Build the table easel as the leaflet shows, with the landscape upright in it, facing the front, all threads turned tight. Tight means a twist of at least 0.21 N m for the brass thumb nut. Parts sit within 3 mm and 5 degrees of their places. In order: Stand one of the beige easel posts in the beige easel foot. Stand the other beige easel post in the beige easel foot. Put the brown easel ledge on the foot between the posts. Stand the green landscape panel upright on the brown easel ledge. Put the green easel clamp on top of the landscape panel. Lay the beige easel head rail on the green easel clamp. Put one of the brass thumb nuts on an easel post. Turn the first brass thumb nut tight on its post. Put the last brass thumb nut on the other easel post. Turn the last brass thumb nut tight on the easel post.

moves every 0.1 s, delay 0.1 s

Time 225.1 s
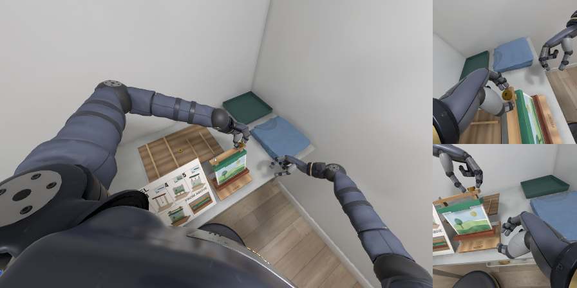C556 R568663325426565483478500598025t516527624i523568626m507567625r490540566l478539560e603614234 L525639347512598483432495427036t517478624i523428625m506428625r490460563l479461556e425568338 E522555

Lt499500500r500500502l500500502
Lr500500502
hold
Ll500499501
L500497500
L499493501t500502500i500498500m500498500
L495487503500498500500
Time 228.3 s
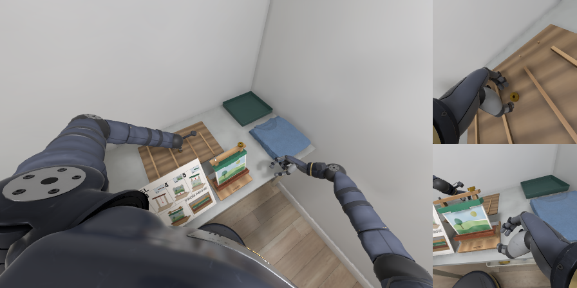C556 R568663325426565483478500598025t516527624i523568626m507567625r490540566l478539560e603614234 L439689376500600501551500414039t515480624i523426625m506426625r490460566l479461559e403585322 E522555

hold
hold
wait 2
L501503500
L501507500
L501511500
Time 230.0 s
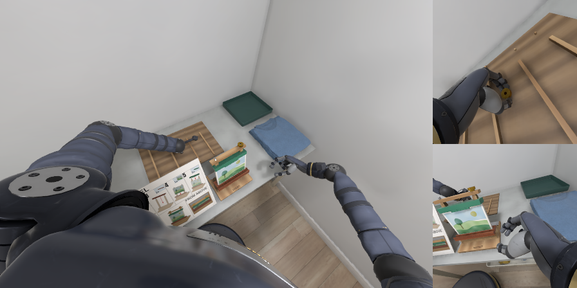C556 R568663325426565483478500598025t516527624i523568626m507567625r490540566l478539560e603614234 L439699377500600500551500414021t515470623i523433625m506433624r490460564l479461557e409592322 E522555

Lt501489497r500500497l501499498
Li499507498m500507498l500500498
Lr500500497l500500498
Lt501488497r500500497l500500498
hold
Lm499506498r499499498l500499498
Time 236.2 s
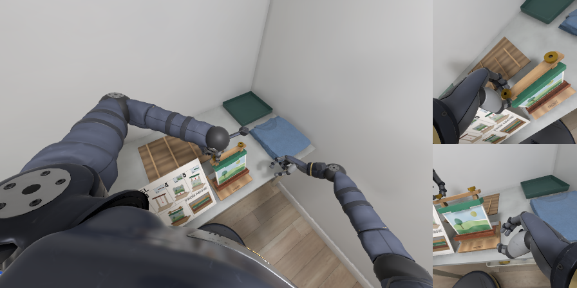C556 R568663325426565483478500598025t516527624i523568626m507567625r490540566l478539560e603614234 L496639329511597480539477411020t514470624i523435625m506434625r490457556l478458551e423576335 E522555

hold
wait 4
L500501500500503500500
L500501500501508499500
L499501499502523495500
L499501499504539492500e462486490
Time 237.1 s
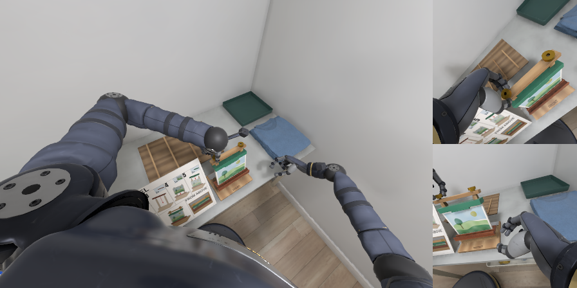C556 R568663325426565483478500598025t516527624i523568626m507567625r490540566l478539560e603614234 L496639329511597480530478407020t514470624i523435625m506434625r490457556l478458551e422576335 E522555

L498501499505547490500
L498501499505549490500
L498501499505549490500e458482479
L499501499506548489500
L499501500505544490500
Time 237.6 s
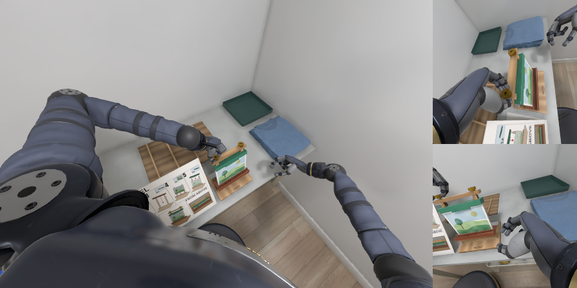C556 R568663325426565483478500598025t516527624i523568626m507567625r490540566l478539560e603614234 L496639329510597480446488417020t515470624i523435625m506435624r490457556l478458551e402568327 E522555

L499501500504541491500e490479495
L499501500503532493500t500494498i500503499m500502499
L500501501503518495500t499500500i500501500m500500501e501485503
L500501500500500499500t500501500i500499500m500498500
L500501499497481504500t500502500i500497500m500497500e496520494
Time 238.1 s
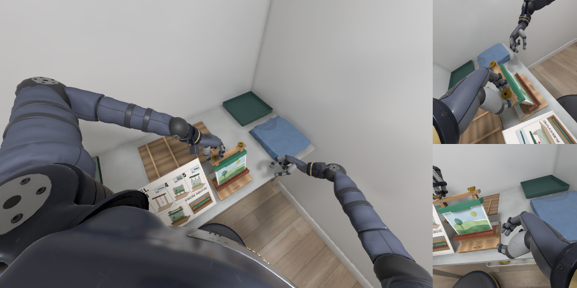C556 R568663325426565483478500598025t516527624i523568626m507567625r490540566l478539560e603614234 L496639329511597480410501456022t515471624i523434625m506434625r490457556l478458551e396558324 E522555

L501500499496469507500t500502500i500496500m500497500e497535492
L500500500496460508500t500502500i500498500m500498500
L501500501495451510500t500502500
L503499501495446511500t500502500r500501502l500501501
L503499501495445512500l500501502
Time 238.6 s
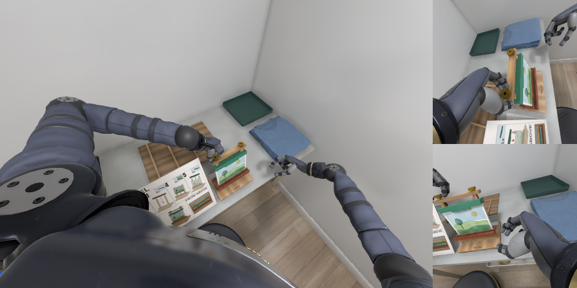C556 R568663325426565483478500598025t516527624i523568626m507567625r490540566l478539560e603614234 L496639329511597479451487414028t514474624i523431625m506431625r490457556l478458551e399572325 E522555

L502499500494445512500t501495500i501503500m501504500r500502510l501502508e554523520
L502499500494445512500t501495500e555519517
L501499500496456510500i500503500m500501500e544509513
L500498500499475506500t501500500i500499500e526499509
L499498500502502500500t501495499i499501500m500502499r500500499
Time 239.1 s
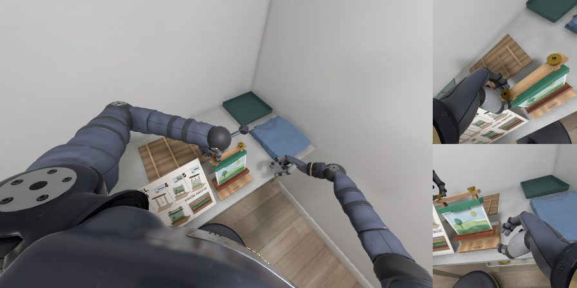C556 R568663325426565483478500598025t516527624i523568626m507567625r490540566l478539560e603614234 L496639329512597481549477416023t515471624i524434625m506432625r490459566l479461559e423582333 E522555

L499499500505531495500t501490497i499504499m500505498r500500497l500500497e476485498
L498500500506548491500t500494498i500503499m500504499
L498499499507554490500t499496499r500500497
L499499499507556490500t499494499r500500497l501499498
L500499500507556490500t499492498i499503500m500504499r500500497l501499498
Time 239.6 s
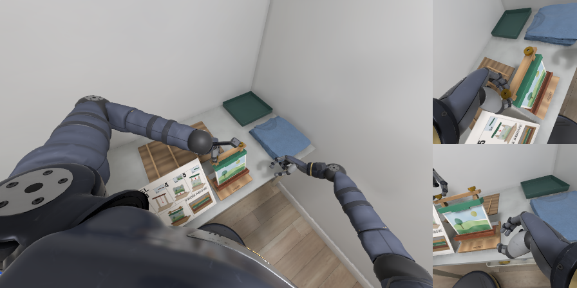C556 R568663325426565483478500598025t516527624i523568626m507567625r490540566l478539560e603614234 L496639329511598482482484403021t516470624i524434625m506433625r490459562l479461556e411575331 E522555

L500499501506551490500t500491498m500505499r500500497l501499498
L499499500505544491500t500490497i499504499m500505498r500500497l500500498
L499500500504539492500t500488497i499505499m500506498l500500498e487480494
L500499501504530493500t500494498i500502499m500503499r500500499l500500499
L501499502502518495500t500501500i500499500m500500501r500500501l500500501
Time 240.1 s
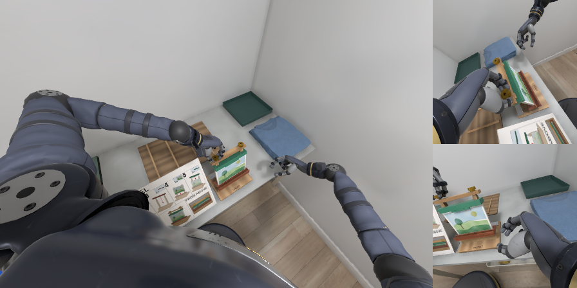C556 R568663325426565483478500598025t516527624i523568626m507567625r490540566l478539560e603614234 L496639329510598482414500448020t516469624i523435625m506433625r490460558l479460553e394565322 E522555

L501499501500500499500t500502500i500498500m500498500
L500500500497480504500t500503500i500497500m500497500
L500500499496467506500m500497500r500500501
L501499500495458507500m500498500
L501499501495450509500
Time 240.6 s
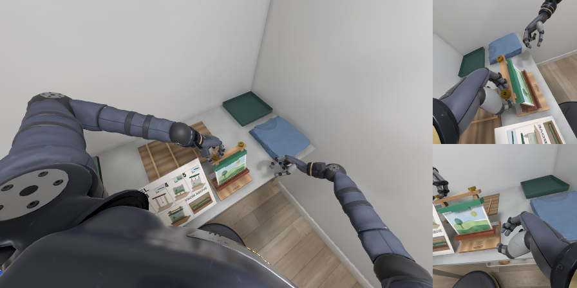C556 R568663325426565483478500598025t516527624i523568626m507567625r490540566l478539560e603614234 L496639329511598482430495429027t516473624i523431625m506430625r491460560l479460554e395567322 E522555

L501500501494446510500t500502500l501500501e540523521
L502500500494445510500m500501500
L502500500494445511500t499502500i500499500r500500502l500501502
L501500499493445511500l500501503e554520516
L500500499495457509500t499501500r500500502l500501503e542508512
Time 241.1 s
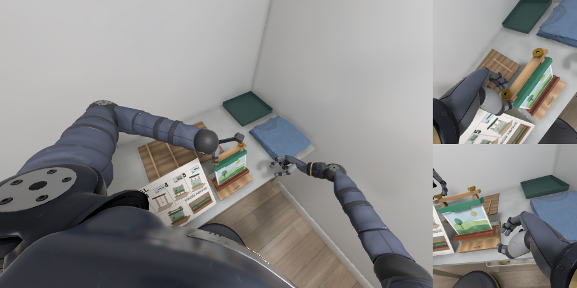C556 R568663325426565483478500598025t516527624i523568626m507567625r490540566l478539560e603614234 L496638329513598482523479405030t516475624i523431625m506430625r491460562l479460556e414580331 E522555

L500500500497477506500r500500502e525499508
L499500500499491503500t500501500l500500502
Lr499500502
Lr499500502
hold
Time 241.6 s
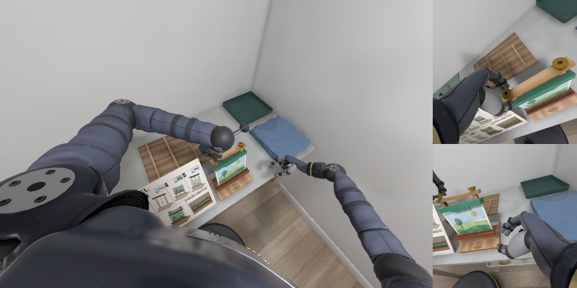C556 R568663325426565483478500598025t516527624i523568626m507567625r490540566l478539560e603614234 L496638329512598483553479418031t515476624i523430625m506430625r490460565l479461559e426581334 E522555

Lr500500501
hold
hold
hold
L500500500500503500500t500496500i500503500m500505500
L500500501500505499500
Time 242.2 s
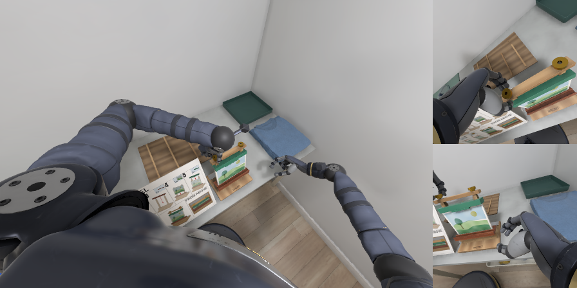C556 R568663325426565483478500598025t516527624i523568626m507567625r490540566l478539560e603614234 L496638329512598483553479418031t515476624i523430625m506431625r490460566l479461559e426581334 E522555

L500500501500505499500i500503501m500505500
L500500500501508498500t500497501i500503501m500499500
L500500500503525495500t500499500i500501500m500501499e479489497
L499500499505542492500t500497499i500501499m500503499
L498499499506550491500t500493498i500503499m500506499r500500497l500500497e453478487
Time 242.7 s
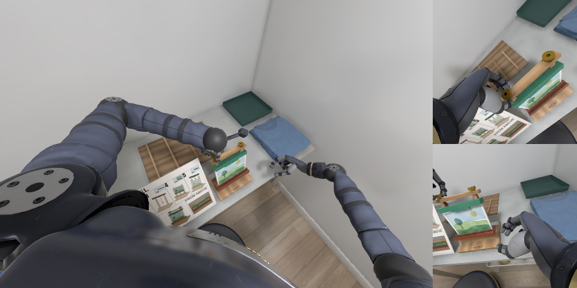C556 R568663325425564483478500598025t516527624i523568626m507567625r490540566l478539560e603614234 L496639329511598482525479405023t516472624i524434626m506434625r490460566l479461559e421579334 E522555

L499499499506552490500t500492498i500504499m500505499l501500497
L500499500506552490500t500491498i499505499r500500497
L500499500506551490500t500490497m500505497r500500497l501499498
L500499500506546490500t500489497i499505499m500506498l501500498e473478485
L499500500505541491500i499505498r500500497l500500498
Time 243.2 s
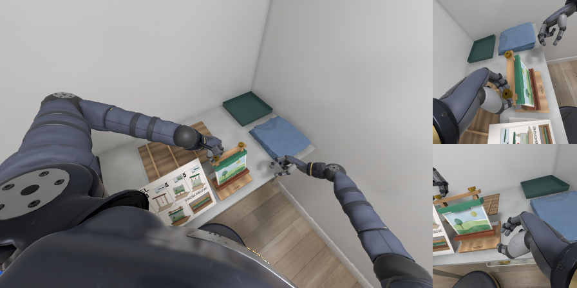C556 R568663325426565483478500598025t516527624i523568626m507567625r490540566l478539560e603614234 L496639329510598482435493424020t516470624i523434625m506436625r490460561l479460556e398569325 E522555

L500499501504534493500t500493498i500504499m500504499r500500499l500500499e495478500
L500499501503522495500t500498500i500501500m500501500r500500501l500500501
L501499501501506498500t500501500i500499500m500499500
L501499500497485503500t500502500i500497500m500497500e496516495
L500500499495469506500t500503500i500496500m500496500e498532492
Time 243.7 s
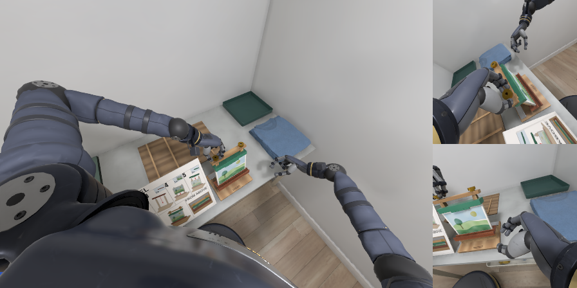C556 R568663325426565483478500598025t516527624i523568626m507567625r490540566l478539560e603614234 L496639329511598482412502453023t516473624i524434625m506435625r490460561l479461555e395560324 E522555

L499500500495459507500t500502500i500497500
L500500500495451509500
L502499501495446510500m500498500r500500501
L502500501495445510500t499501500r500500502l500500502
L502500501494445510500t499495500i500504500m501505500r500500504l500500504
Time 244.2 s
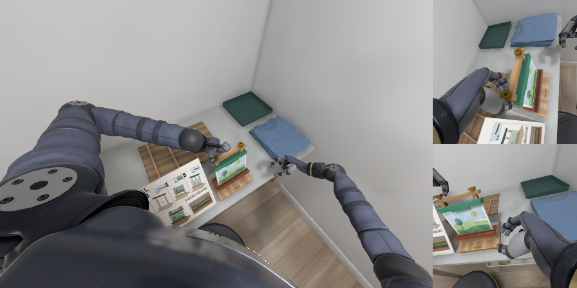C556 R568663325426565483478500598025t516527624i523568626m507567625r490540566l478539560e603614234 L496639329512598482477485404029t516475624i524430625m506431625r490460562l479461556e402576326 E522555

L501500500493445511500t499496500m501505500e554526515
L500499499495454510500t499496500i500504500m500505500e547514513
L500500499497473506500t500499500i499500500m500502499e529501509
L500500500500499501500t501494498i500502499m499504498r500499499l500500499
L499500500503527496500t502488497i499504499m499506497r500500497l500500497e479485499
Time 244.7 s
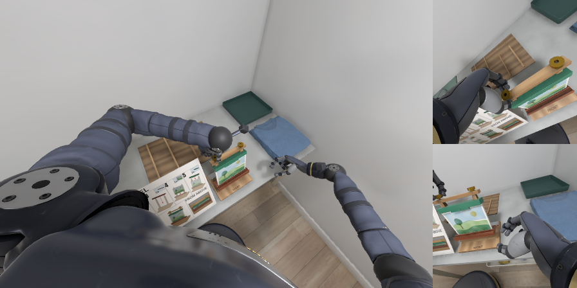C556 R568663325426564483478500598025t516527624i523568626m507567625r490540566l478539560e602614234 L496639329512598482549478416023t515472624i523434625m507434626r490460566l479461559e424585332 E522555

L498500499506547492500t502486496i500505499m500507497l501500497
L498499499507554490500t500488497m500508497r500500497
L499499499507555490500i500505499r500500497l501499498
L500499500506555490500t498489497l500500498
L500499500506551490500i499504499r500500497l500500498
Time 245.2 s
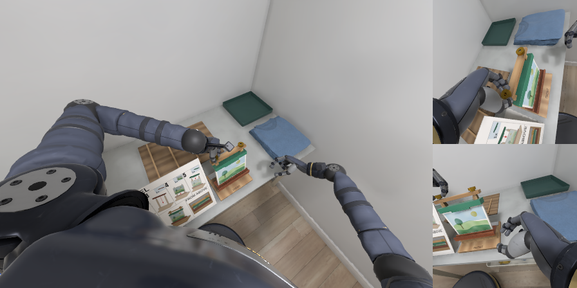C556 R568663325426565483478500598025t516527624i523568626m507567625r490540566l478539560e603614234 L496639329511598482473486405019t517469624i524436625m506435625r490460561l479460556e405576327 E522555

L499499501505544491500l500500498
L499500500505539492500r500499497l500499498
L500499501504531493500t499494498i500502499m500504498r500500499l500500499
L500499502502519495500t500499500i501500500m500501500r500500501l500500501e499487502
L501499501500503499500t500501500i500499500m500499500
